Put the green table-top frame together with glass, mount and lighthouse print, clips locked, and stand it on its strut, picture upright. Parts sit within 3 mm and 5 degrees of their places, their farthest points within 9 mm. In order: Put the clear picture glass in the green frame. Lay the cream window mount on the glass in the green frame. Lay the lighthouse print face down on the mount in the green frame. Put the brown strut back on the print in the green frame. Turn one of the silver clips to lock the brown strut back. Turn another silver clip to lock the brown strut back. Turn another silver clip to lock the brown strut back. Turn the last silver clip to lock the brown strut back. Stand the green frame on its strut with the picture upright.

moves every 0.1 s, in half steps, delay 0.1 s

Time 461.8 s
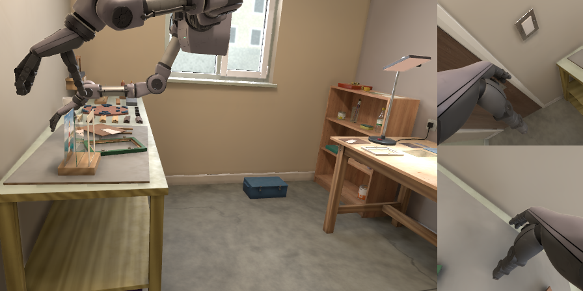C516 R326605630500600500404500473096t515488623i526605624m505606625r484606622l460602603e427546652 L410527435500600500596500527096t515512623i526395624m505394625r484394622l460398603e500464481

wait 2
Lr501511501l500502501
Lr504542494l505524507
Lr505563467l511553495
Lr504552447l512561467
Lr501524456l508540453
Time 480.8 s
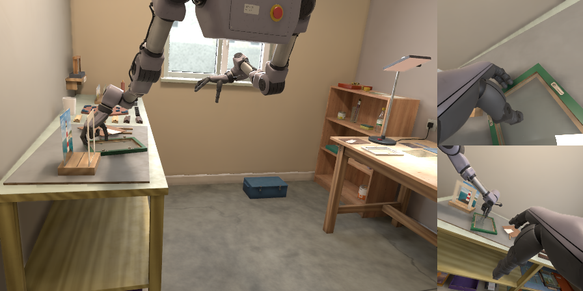C516 R490556661460589479410458493096t515488623i526605624m505606625r484606622l460602603e560529602 L372607602515598509584482551066t515494624i524413625m505413625r489460566l473462559e436521555

L505420487497508506500t500494500i499505500m500505500
L506408486497510506500t500491500i499509500m500508500
L505398487496512504500t500489500i499510500m500510500
L505398485496512504500t500489500i499511500m500511500
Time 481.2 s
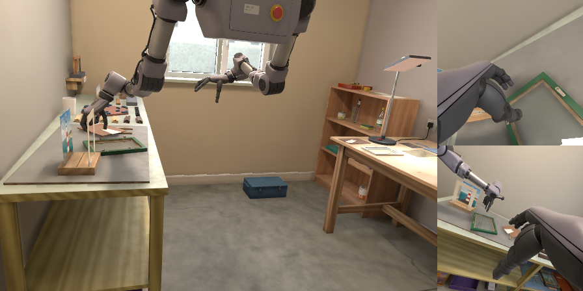C516 R490556661460589479410458493096t515488623i526605624m505606625r484606622l460602603e560529602 L373590600512599507588487546053t515487624i524419625m505419625r489460566l473462559e441528546

L506400478497510506500t500490500i499511500m500512500
L509406469497510506500t500491500i499511500m500512500
L512414452496512504500t500491500i499510500m500511500
L517428434496512504500t500492500i500505500m500505500
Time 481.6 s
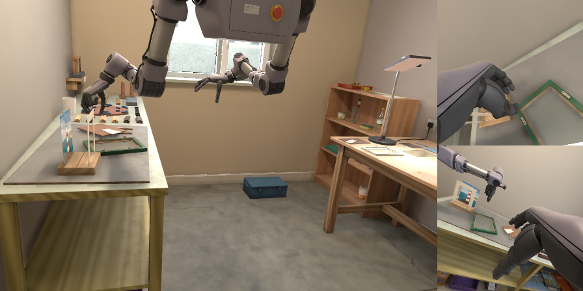C516 R490556661460589479410458493096t515488623i526605624m505606625r484606622l460602603e560529602 L374570595508600504591491540027t515475624i522433625m505433626r489460566l473462559e443532539

L523448417497512506500t500497500i500504500m500503500
L526466409498512504500t500497500
L526478403497512503500t500496499i500504499m500504499
L525482402496512504500t500499500i500501500m500501500
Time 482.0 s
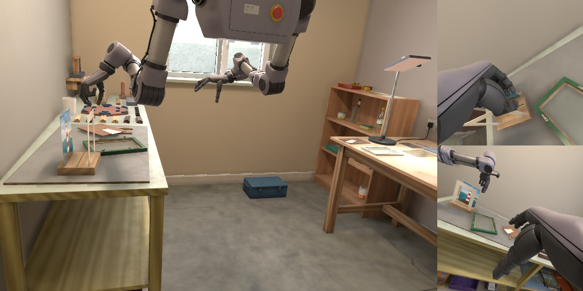C516 R490556661460589479410458493096t515488623i526605624m505606625r484606622l460602603e559529602 L379560577504600502595495532017t515470624i522438625m505438626r489460566l473462559e445537523

L526484403498512504500t500499500
L526484406498510504500
L522486416497508503500i500499500
L517490434499508501500
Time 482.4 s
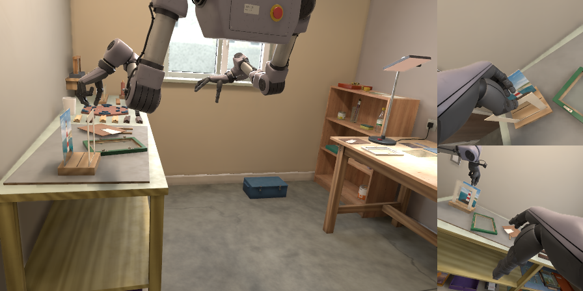C516 R490556661460589479410458493096t515488623i526605624m505606625r484606622l460602603e560529602 L384556557501600501597499524015t515468624i522439626m505439625r489460566l473462559e446537498

L511494462
L505498487500502500500
hold
hold
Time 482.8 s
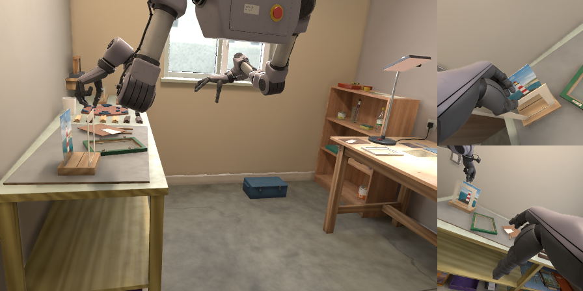C516 R490556661460589479410458493096t515488623i526605624m505606625r484606622l460602603e560529602 L386555550500600501598500521015t515468624i522438625m505439625r489460566l473462559e444533484

hold
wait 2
L499502499
hold
hold
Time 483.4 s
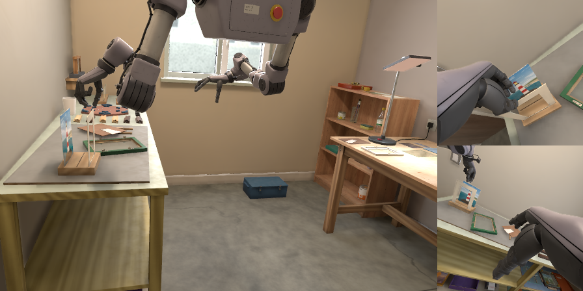C516 R490556661460589479410458493096t515488623i526605624m505606625r484606622l460602603e559529602 L386555550500600500598500521015t515468624i522438625m505439625r489460566l473462559e444533485

hold
L500518500
L501536499
L501542499
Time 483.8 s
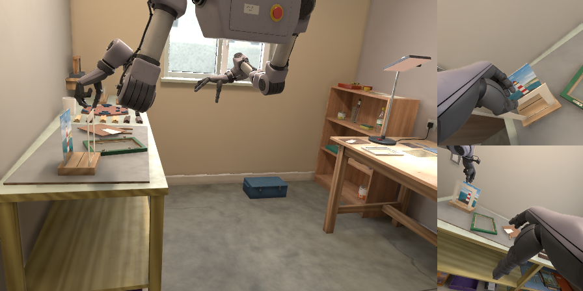C516 R490556661460589479410458493096t515488623i526605624m505606625r484606622l460602603e559529602 L386558550500600500598500521015t515468624i522438625m505439625r489460566l473462559e445533484

L500534500
L500528500
L500524500
L500514500
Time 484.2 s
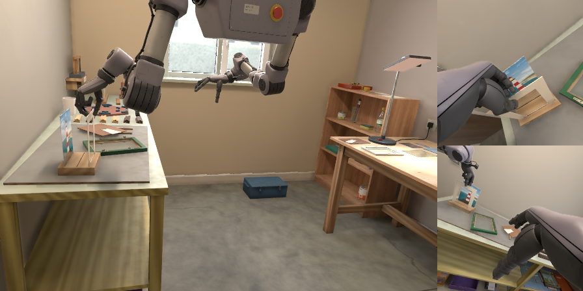C516 R490556661460589479410458493096t515488623i526605624m505606625r484606622l460602603e559529602 L386565550500600500598500521015t515468624i522438625m505439625r489460566l473462559e448534484

L500504500
hold
Lt500498500i500502500m500502500
L500500500t500495500i500505500m500505500
Lm500506500
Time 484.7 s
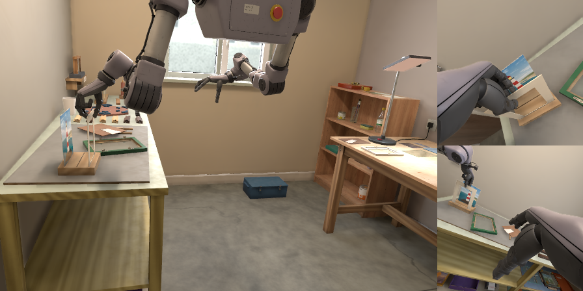C516 R490556661460589479410458493096t515488623i526605624m505606625r484606622l460602603e559529602 L386566550500600500598500521014t515468624i522438625m505439626r489460566l473462559e449534484

Lt500495500i499505500m500506500
Lt500496500i499506500m500506500
Lt500496500m500505500
Lt500496500i500505500
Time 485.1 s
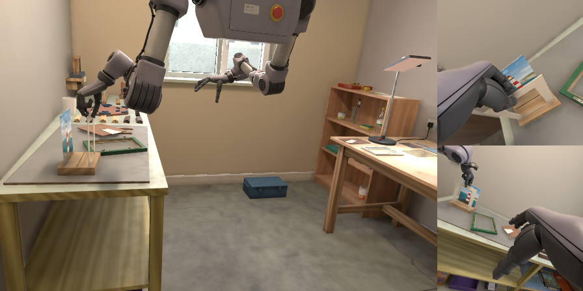C516 R490556661460589479410458493096t515488623i526605624m505606625r484606622l460602603e559529602 L386566550500600500598500521001t515462624i521445626m505447626r489460566l473462559e449534484

Lt501495498i500503499m500503498
Lt502483493i499508496m500508495r500500498l500500498
Lt503473487i499513493m500513492r500500497
Lt504471486i499514493m500514492l500500497
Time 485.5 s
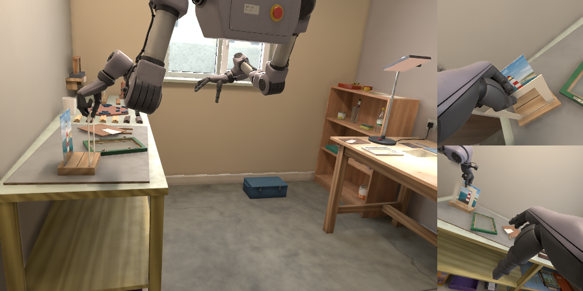C516 R490556661460589479410458493096t515488623i526605624m505606625r484606622l460602603e559529602 L386566550500600500598500521000t515460624i521448625m505448625r489460565l473462558e449534484

L500498500i499515493r500500497
L500488500r500500497l500500498
L500474503l500500498
L500456508r500500497l500500498
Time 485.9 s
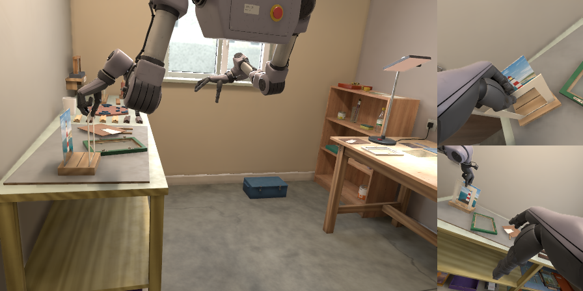C516 R490556661460589479410458493096t515488623i526605624m505606625r484606622l460602603e559529602 L386564550500600500598500521000t515459624i521448625m505448625r489460561l473462555e449534484

L500446520
L499458554m500515491r500499497l500499498
L497482589
L499496609500500494500
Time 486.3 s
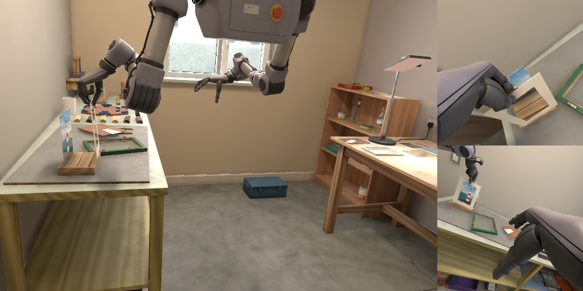C516 R490556661460589479410458493096t515488623i526605624m505606625r484606622l460602603e559529602 L386555557500600501598500521000t515459624i521448625m505449625r488459558l473462553e447536492

L498500613500500492500m500514492r500499499l500499498
L496506612502500487500
L498510610505500485500
L496512609507500482500r500499499l500499499
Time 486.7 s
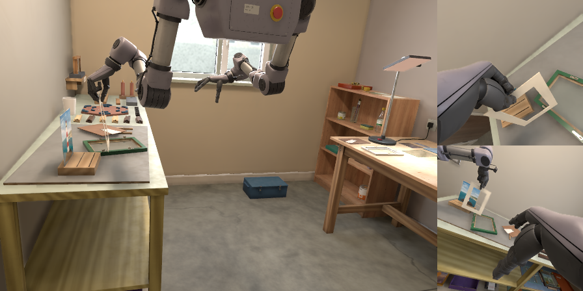C516 R490556661460589479410458493096t515488623i526605624m505606625r484606622l460602603e559529602 L386556578506600501598494521000t515459624i521448625m505449625r488458557l472461551e450538521

L496514609506500480500
L496512609506500480500
L495512605506500480500
L495512593506500483500
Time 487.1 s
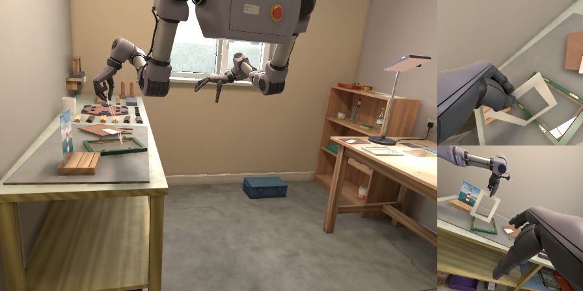C516 R490556661460589479410458493096t515488623i526605624m505606625r484606622l460602603e559529602 L385559604522597505595478520000t515459624i521448625m505449625r488457556l472460550e447532542

L497508578506500486500
L499504542503500492500
L498502516
hold
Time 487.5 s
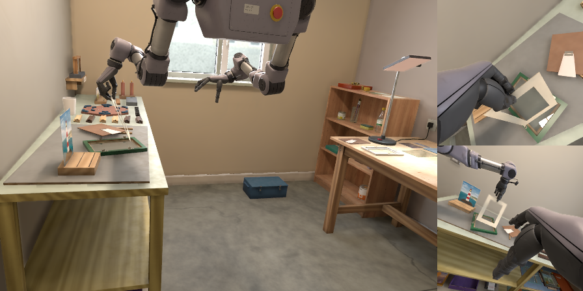C516 R490556662460589479410458493096t515488623i526605624m505606625r484606622l460602603e560529602 L385560617530595507593469520000t515459624i521448625m505449625r488457556l472460550e442524554

hold
hold
L503520500503506503500
L506538503504510504500
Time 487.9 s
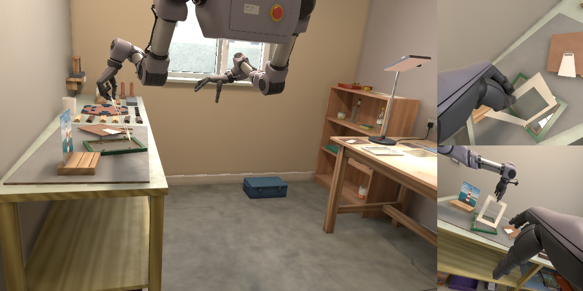C516 R490556661460589479410458493096t515488623i526605624m505606625r484606622l460602603e559529602 L385560617530595507593469519000t515459624i521448625m505449625r488457556l472460550e442524555

L507542502
L504528502
L510514499500488500500
L520506495500476500500
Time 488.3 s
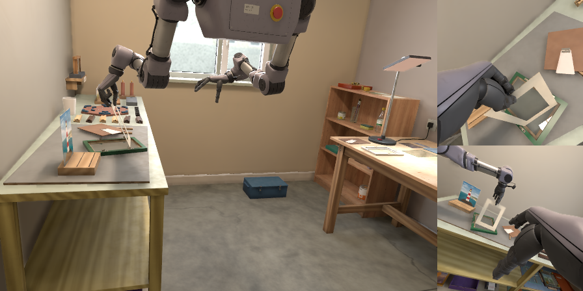C516 R490556661460589479410458493096t515488623i526605624m505606625r484606622l460602603e560529602 L386568618529595508594470516000t515459624i521448625m505449625r488457556l472460550e444526552

L528502492500470500500
L530500491500468500500
L528500492500472500500
L524500496500478500500
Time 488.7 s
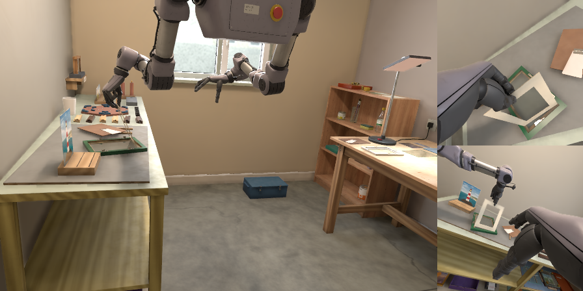C516 R490556661460589479410458493096t515488623i526605624m505606625r484606622l460602603e559529602 L392568616526595514589470535000t515459624i521448625m505449625r488457556l472460550e449527553

L516502499500486500500
L506504500499494499500t503479490i499512495m500510494
L499504499500498497500t501493497i500504498m500504498
L493502496502500496500t500501500i500499500m500499500
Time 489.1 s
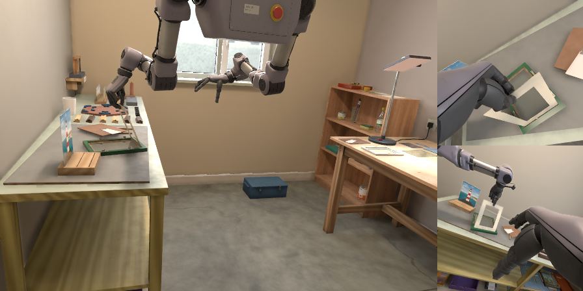C516 R490556661460589479410458493096t515488623i526605624m505606625r484606622l460602603e559529602 L394569616525595516585470543000t515459623i521448625m505449625r488457556l472460550e452527553

L490504493503500494500
L485508490506500492500t500501500i500499500m500499500
L480512488507498487500m500499500
L478514485507498485500t500502500i500497500m500497500
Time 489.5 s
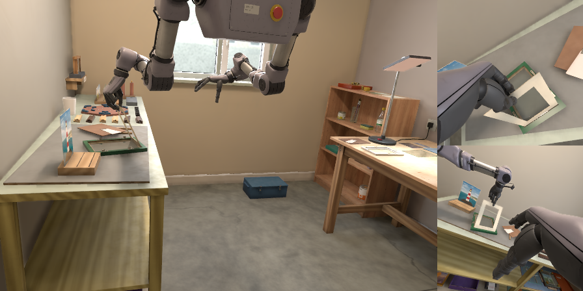C516 R490556661460589479410458493096t515488623i526605624m505606625r484606622l460602603e560529602 L393569615529594518584466543000t515461624i521446625m505447625r488457556l472460550e449528551

L475516485509496483500t500507500i501492500m500491500r500501503l500501503
L473518484507496482500t500511500i501489500m500489500r500502506l501502505
L472522482506494483500t500512500i501488500m500488500r500503507l501503506
L472526482506494486500t500512500i501489500m500488500r500501506l500502505
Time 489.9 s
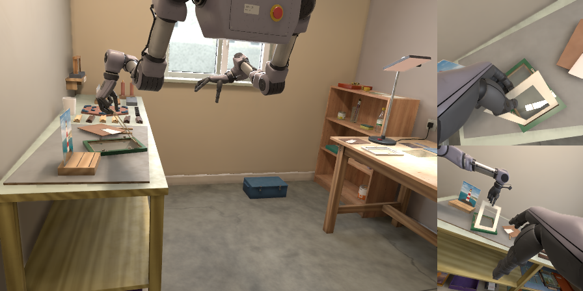C516 R490556661460589479410458493096t515488623i526605624m505606625r484606622l460602603e560529602 L387573612541588525577452542016t515469624i522437625m505438625r488459560l473461554e440528547

L472534482503494489500t500512500i501489500m500489500r500500504l500500504
L472540482502496493500t500512500i501489500m500489500r500500503
L475544485502498496500t500512500i501489500m500489500l500500502
L478548485t500512500i501489500m500489500
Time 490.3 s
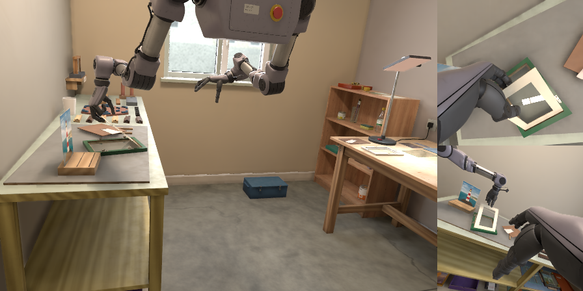C516 R490556661460589479410458493096t515488623i526605624m505606625r484606622l460602603e560529602 L382580608546584529572446544044t515483624i523424625m505424625r489460565l473462559e434526544

L478554485497500503500t500509500i501491500m500490500
L479560487494500508500m500494500
L482568490491500514500
L486570491490498518500
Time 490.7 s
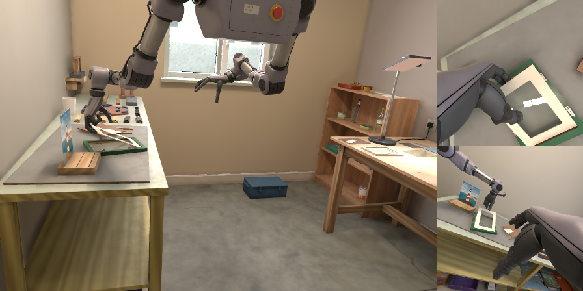C516 R490556661460589479410458493096t515488623i526605624m505606625r484606622l460602603e559529602 L377592605544586526573449545065t515494624i524413625m505413625r489460566l473463560e431525544

L492560494488498522500
L497550497485500528500
L501538501484500529500
L504526504484500527500
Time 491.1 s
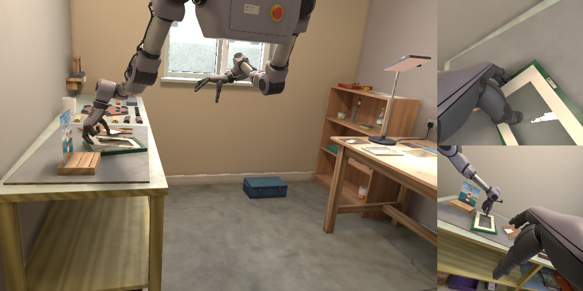C516 R490556661460589479410458493096t515488623i526605624m505606625r484606622l460602603e559529602 L375605604529594518580466549066t515494624i524413625m505413625r489460566l473463560e434523550

L503516503487500524500
L501508501490500518500
L497504497
L494500497
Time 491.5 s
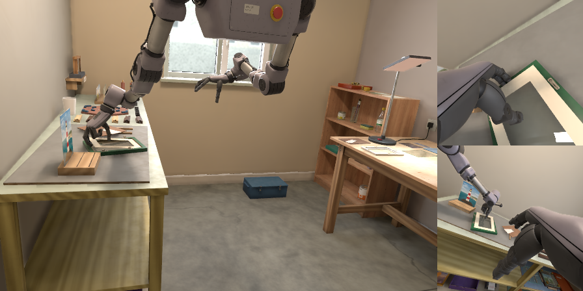C516 R490556661460589479410458493096t515488623i526605624m505606625r484606622l460602603e559529602 L375608604515598509584482552066t515494624i524413625m505413625r489460566l473463560e437521556

L489500494
L487500493
hold
hold
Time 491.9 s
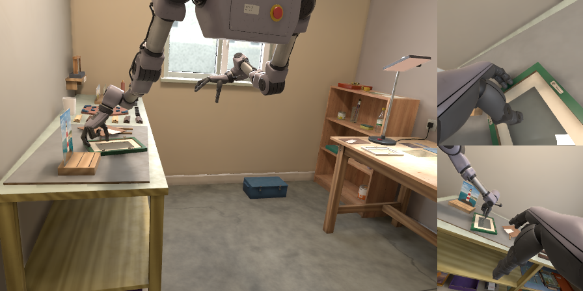C516 R490556661460589479410458493096t515488623i526605624m505606625r484606622l460602603e559529602 L373608602515598509584482552066t515494624i524413625m505413625r489460566l473463560e436521556

L500500500
hold
L499496499499502499500
L497474497495514489500
L494450494491528476500t500496500i500503500m500502500
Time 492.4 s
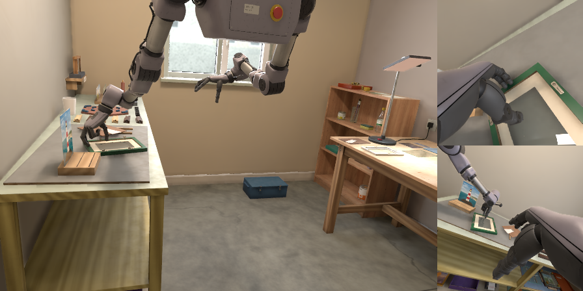C516 R490556661460589479410458493096t515488623i526605624m505606625r484606622l460602603e560529602 L373607602517598508584482551066t515494624i524413625m505413625r489460566l473463560e436521556

L490428493492542466500t500493500i499506500m500505500
L492420491492552460500t500490500i499509500m500509500
L493418490497558462500t500488500i499510500m500510500
L494420494502560465500t500489500i499511500m500511500
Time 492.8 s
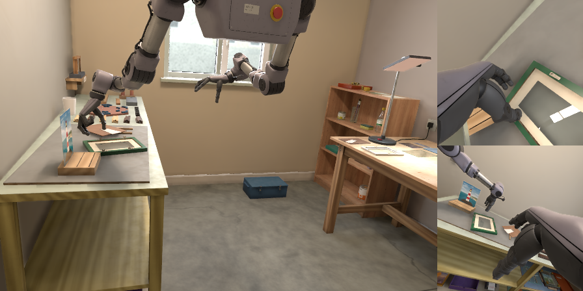C516 R490556661460589479410458493096t515488623i526605624m505606625r484606622l460602603e560529602 L372592600540592494590463524052t515486624i523420625m505419625r489460566l473463560e432522551

L496424490506562469500t500490500i499511500m500511500
L496426490510566473500t500491500i499511500m500511500
L496436484512564478500t500492500i499510500m500511500
L496438479512566480500t500493500i500505500m500505500
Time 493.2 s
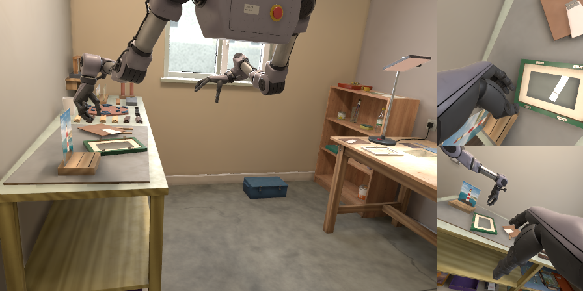C516 R490556661460589479410458493096t515488623i526605624m505606625r484606622l460602603e560529602 L372576597551583477582445482026t515474624i522433625m505433625r489460566l473463560e425521546

L496446470515566483500t500498500i500503500m500504500
L497452465516568485500t500498500
L497460456516568488500i500502499m500502499
L497468453517566489500t501492498i500505499m500505498r500499498l500499498
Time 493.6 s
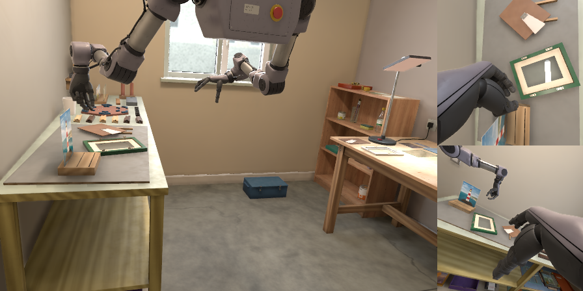C516 R490556661460589479410458493096t515488623i526605624m505606625r484606622l460602603e560529602 L371565590545581462556441442017t515470624i522438625m505438625r489460566l473463560e418521537

L497476450517566489500t500499500i500500501m500500499r500500501l500499500
L495482449517566492500t500497499i500501500m500501500r500499500
L497486448519568493500t501493498i500503499m500503499r500500498l500500499
L496490446519566493500t500501501i500499500m500499501r500500501l500501501
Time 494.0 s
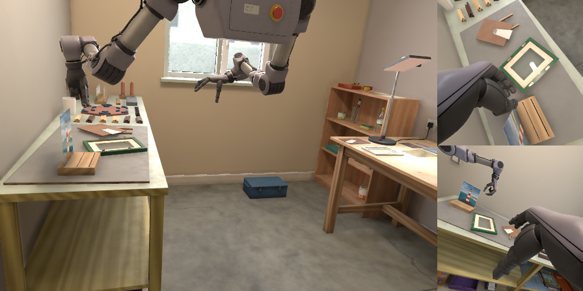C516 R490556661460589479410458493096t515488623i526605624m505606625r484606622l460602603e560529602 L369561580528584454518448416011t515466623i522440625m505440624r489460566l473462559e412520524

L496492446520566492500r500501501
L496492446521566493500
L497492448520566495500
L496492446521566493500t500501500m500499500
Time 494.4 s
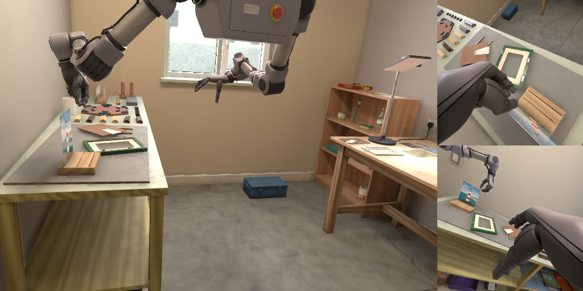C516 R490556661460589479410458493096t515488623i526605624m505606625r484606622l460602603e560529602 L368559569510590457473461412013t515467624i522439625m505439625r489460566l473463560e406516509

L495492449521564493500
L494492448523564492500
L496492446523566492500
L494492448526566492500
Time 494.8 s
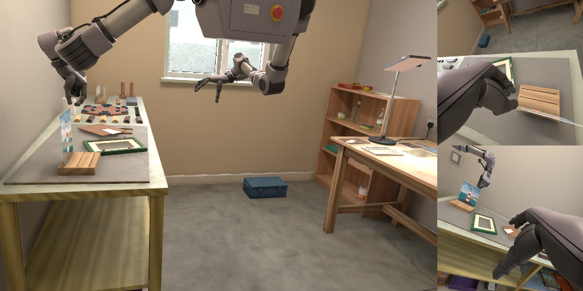C516 R490556661460589479410458493096t515488623i526605624m505606625r484606622l460602603e560529602 L367557558496596471433476430014t515468624i522439625m505438625r489460566l473463560e400508496

L494492450524562491500
L493492449524562491500
L494494453523556489500
L494496462519544491500
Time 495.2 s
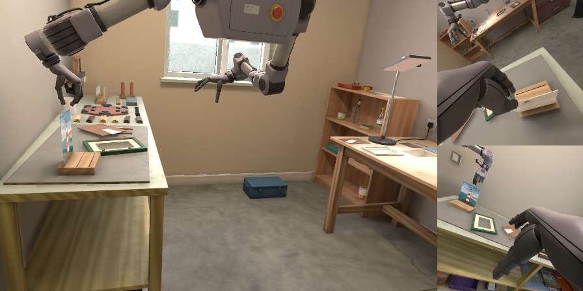C516 R490556661460589479410458493096t515488623i526605624m505606625r484606622l460602603e560529602 L366556550493599489409489459015t515468624i522439625m505438625r489460566l473463560e396498486

L496498479513528493500
L499498493
hold
hold
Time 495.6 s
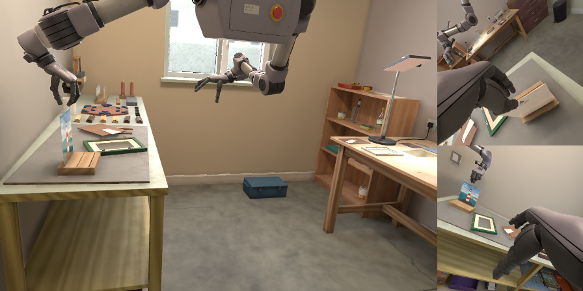C516 R490556661460589479410458493096t515488623i526605624m505606625r484606622l460602603e560529602 L365555545496600500402496479015t515468624i522439625m505438625r489460566l473463560e394494484

hold
L500520500
L500538500
L501542501
L499532501499500501500
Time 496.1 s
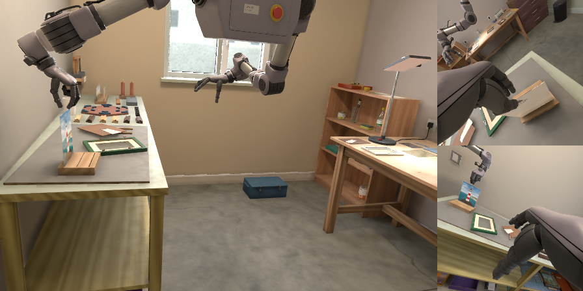C516 R490556661460589479410458493096t515488623i526605624m505606625r484606622l460602603e559529602 L365559545496600500402496479015t515468624i522439625m505438625r489460566l473463560e396497486

L499526499
L500524500t500499500i500502500m500501500
L501514501t500495500i500505500m500505500
L504506502i499505500
